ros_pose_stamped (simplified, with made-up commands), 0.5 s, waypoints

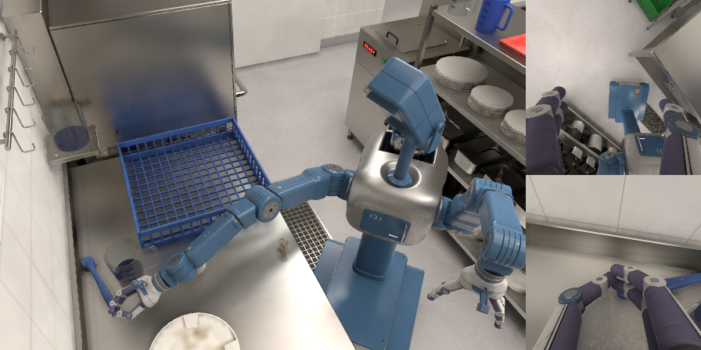R 804 -656 47, 67 -61 -42, -61 -78 16, 0, tips 0 -4 144, 12 4 146, -12 4 146. L 550 225 300, 0 0 -100, 0 -100 0, 126, tips 0 75 145, 12 -74 147, -12 -74 147. Camera 1198 -9 1218, -66 -29 -70, -40 92 0
right_pose: {position: {x: 0.8042, y: -0.6560, z: 0.0468}, orientation: {x: 0.810, y: -0.231, z: 0.484, w: 0.239}}
right_gripper: {position: 0.0000}
right_thumb: {thumb_x: 0.0000, thumb_y: -0.0041, thumb_z: 0.1443}
right_index: {index_x: 0.0115, index_y: 0.0043, index_z: 0.1462}
right_middle: {middle_x: -0.0115, middle_y: 0.0040, middle_z: 0.1461}
left_pose: {position: {x: 0.5498, y: 0.2250, z: 0.3002}, orientation: {x: 1.000, y: 0.000, z: 0.000, w: 0.000}}
left_gripper: {position: 0.1261}
left_thumb: {thumb_x: 0.0000, thumb_y: 0.0751, thumb_z: 0.1454}
left_index: {index_x: 0.0115, index_y: -0.0741, index_z: 0.1465}
left_middle: {middle_x: -0.0115, middle_y: -0.0741, middle_z: 0.1465}

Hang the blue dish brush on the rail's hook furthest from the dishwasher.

right_pose: {position: {x: 0.8002, y: -0.6612, z: 0.0440}, orientation: {x: 0.810, y: -0.231, z: 0.484, w: 0.239}}
right_thumb: {thumb_x: 0.0000, thumb_y: -0.0022, thumb_z: 0.1443}
right_index: {index_x: 0.0115, index_y: 0.0036, index_z: 0.1457}
right_middle: {middle_x: -0.0115, middle_y: 0.0025, middle_z: 0.1458}
left_pose: {position: {x: 0.5499, y: 0.2250, z: 0.3002}, orientation: {x: 1.000, y: 0.000, z: 0.000, w: 0.000}}
